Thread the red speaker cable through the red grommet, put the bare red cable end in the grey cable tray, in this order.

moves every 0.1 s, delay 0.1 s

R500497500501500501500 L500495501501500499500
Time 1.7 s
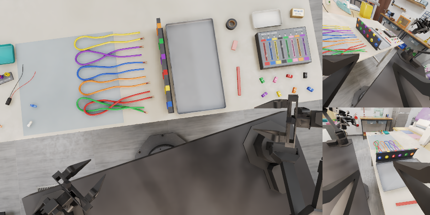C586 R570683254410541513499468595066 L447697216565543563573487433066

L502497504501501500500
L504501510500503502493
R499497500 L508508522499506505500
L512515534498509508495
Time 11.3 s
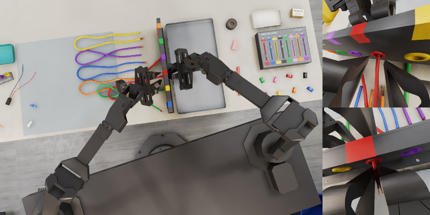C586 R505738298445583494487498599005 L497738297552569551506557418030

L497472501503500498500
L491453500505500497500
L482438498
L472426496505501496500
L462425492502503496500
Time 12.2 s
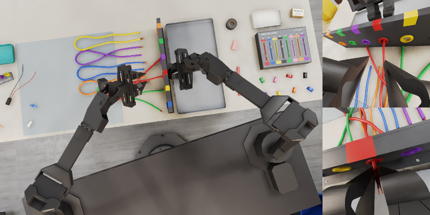C586 R505737298445583494487498599005 L478727293554575539498547412030

L429482478484511500500
L429488478483511500500
L430495479482511500500
L432499480481512500500
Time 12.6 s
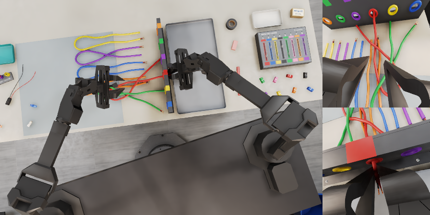C586 R505737298445583494487498599005 L457731286555582515485527405030

L435502480481511501500
L443505484483510501500
L454505488487508501500
L469501492492505501500
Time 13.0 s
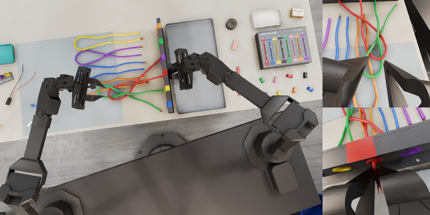C586 R505737298445583494487498599005 L438734280554584492474507404030

L482497497
hold
hold
hold
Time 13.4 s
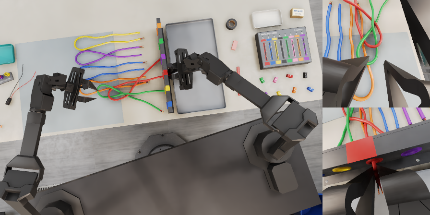C586 R505737298445583494487498599005 L434735279553584487473502404030

L504496500501499500497
L508498498501497499491
L514499496502495499500
L517499495502494499500
L517501496
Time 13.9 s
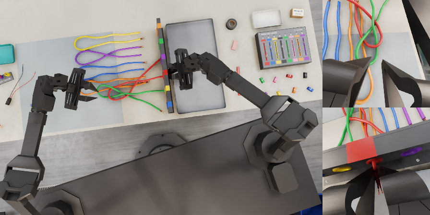C586 R505737298445583494487498599005 L436739278553584487476500403021

L514504498503497499500
L510507500503499499500
L507510501502500499500
L505508501501500499500
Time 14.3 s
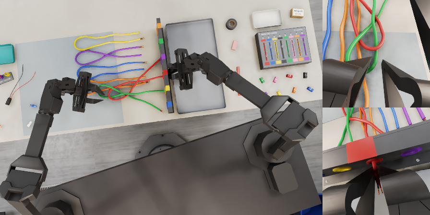C586 R505737298445583494487498599005 L439744277553584488479500402021

L504507500
hold
L503505499500500500479
hold
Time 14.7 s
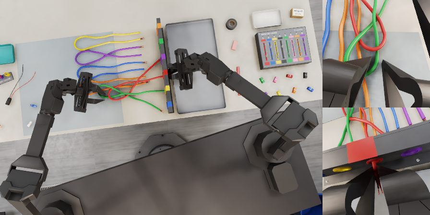C586 R505737298444583494487498599005 L439745277554583489479500402021

L503505499500501500500
hold
hold
hold
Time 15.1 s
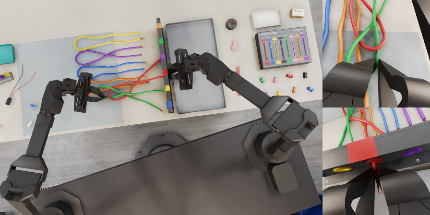C586 R505737298444583494487498599005 L439745277554583488479500402006

R503477503 L501493500502501500500
R509477505504500504500 L498482499503501499500
R519478506 L492475496504501499500
R528479507 L485470492505501499500
R534479508 L477469489506500500500
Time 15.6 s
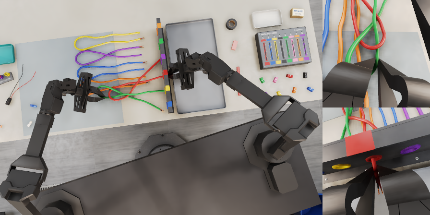C586 R508738299445583494486497599005 L439745276555583488478500402005

R538480509 L472470488
R540481510 L469474486
R541483510503501503500 L469477485
R541484510 L469480485
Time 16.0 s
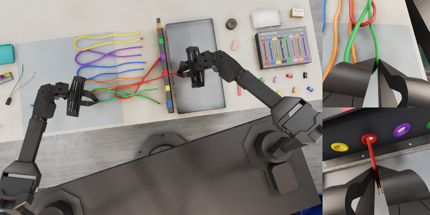C586 R519738301444583494486497599005 L431743272554583488478501403005

R541486509 L471481486
R541488509 L474483488
R541492509 L478485491
R541495510503501504500 L483485494
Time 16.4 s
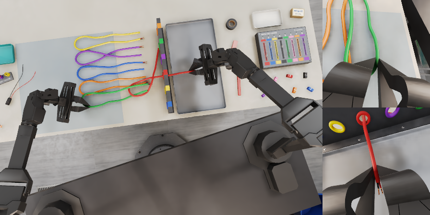C586 R531739303444583494486497599005 L423744267554583488478501402005

R540498509 L488484497
R535499508 L492483499
R529500507
R521499505502501502500
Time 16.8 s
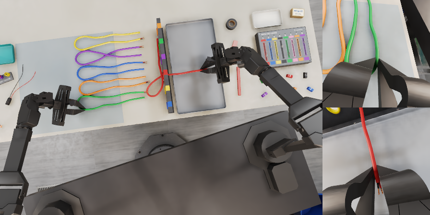C586 R542743305442582494486497599005 L419745265555583488478501402005

R514498505
R510498504
hold
R509498504
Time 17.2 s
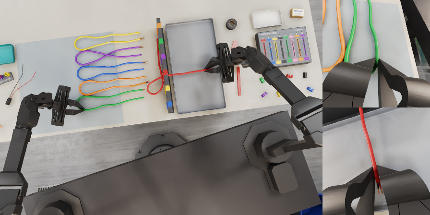C586 R545744305441580494486496599005 L419745265555583488478501402005

hold
hold
L499479502505500498500
L500477501505501494500
L500475501504503489500
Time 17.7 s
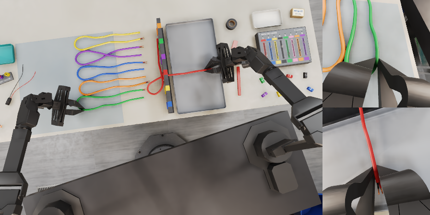C586 R545744305440580494486496599005 L419744265556582489478501403005

L500474501504505484500
L499476500503507483500
L499481501503509483500
L500489498501513488500
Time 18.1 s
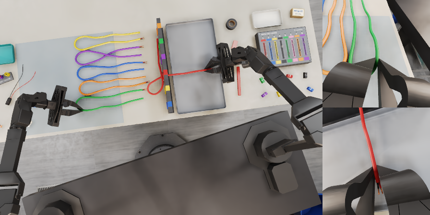C586 R545744305440580494486496599005 L419739264567573486472507404005

L501494497501516494500
L502499497501515502500
L503503499502512509500
L503504499503507515500
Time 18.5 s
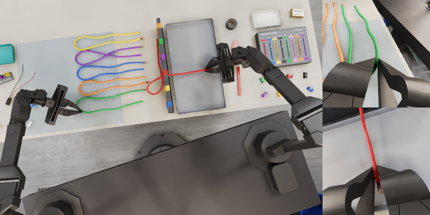C586 R545744305440580494486496599005 L419740262566571475458507409005

L503502500505503517500
L503497501506501516500
L503491502508500512500
L503484502
